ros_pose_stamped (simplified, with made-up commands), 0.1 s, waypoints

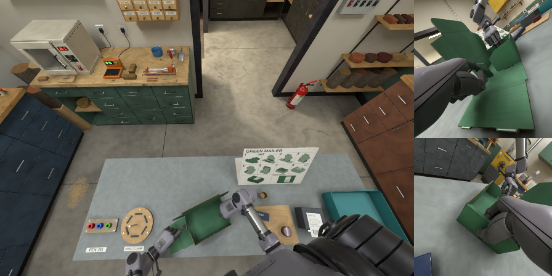R 154 -122 37, 0 9 -100, -10 99 9, 3, tips 15 39 124, 21 58 124, 5 56 124, -12 44 55, -28 40 51. L 197 174 13, 17 -47 -86, -30 81 -50, 0, tips 33 -78 95, 26 -109 121, 5 -40 64, -11 -38 59, -27 -36 55. Base. Camera 217 -29 973, 41 -21 -89, -46 -89 0
right_pose: {position: {x: 0.1537, y: -0.1221, z: 0.0373}, orientation: {x: -0.050, y: 0.998, z: 0.043, w: 0.001}}
right_gripper: {position: 0.0030}
right_thumb: {thumb_x: 0.0153, thumb_y: 0.0387, thumb_z: 0.1238}
right_index: {index_x: 0.0214, index_y: 0.0577, index_z: 0.1243}
right_middle: {middle_x: 0.0050, middle_y: 0.0558, middle_z: 0.1238}
right_ring: {ring_x: -0.0119, ring_y: 0.0436, ring_z: 0.0551}
right_little: {little_x: -0.0278, little_y: 0.0405, little_z: 0.0509}
left_pose: {position: {x: 0.1969, y: 0.1739, z: 0.0127}, orientation: {x: -0.170, y: 0.950, z: -0.256, w: 0.045}}
left_gripper: {position: 0.0000}
left_thumb: {thumb_x: 0.0330, thumb_y: -0.0779, thumb_z: 0.0946}
left_index: {index_x: 0.0264, index_y: -0.1093, index_z: 0.1212}
left_middle: {middle_x: 0.0050, middle_y: -0.0401, middle_z: 0.0636}
left_ring: {ring_x: -0.0112, ring_y: -0.0376, ring_z: 0.0587}
left_little: {little_x: -0.0269, little_y: -0.0363, little_z: 0.0546}
base: {forward: 0.0000, left: 0.0000, turn_left: 0.000}

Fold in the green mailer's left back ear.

right_pose: {position: {x: 0.1523, y: -0.1222, z: 0.0328}, orientation: {x: -0.043, y: 0.998, z: 0.043, w: -0.002}}
right_gripper: {position: 0.0008}
right_thumb: {thumb_x: 0.0185, thumb_y: 0.0739, thumb_z: 0.1047}
right_index: {index_x: 0.0194, index_y: 0.0379, index_z: 0.1153}
right_middle: {middle_x: 0.0050, middle_y: 0.0418, middle_z: 0.1160}
right_ring: {ring_x: -0.0116, ring_y: 0.0425, ring_z: 0.0570}
right_little: {little_x: -0.0276, little_y: 0.0406, little_z: 0.0508}
left_pose: {position: {x: 0.1906, y: 0.1282, z: 0.0127}, orientation: {x: -0.188, y: 0.947, z: -0.256, w: 0.050}}
left_thumb: {thumb_x: 0.0332, thumb_y: -0.0781, thumb_z: 0.0943}
left_index: {index_x: 0.0265, index_y: -0.1092, index_z: 0.1215}
left_middle: {middle_x: 0.0050, middle_y: -0.0402, middle_z: 0.0635}
left_ring: {ring_x: -0.0111, ring_y: -0.0378, ring_z: 0.0591}
left_little: {little_x: -0.0266, little_y: -0.0363, little_z: 0.0549}
base: {forward: -0.0001, left: -0.0005, turn_left: 0.000}
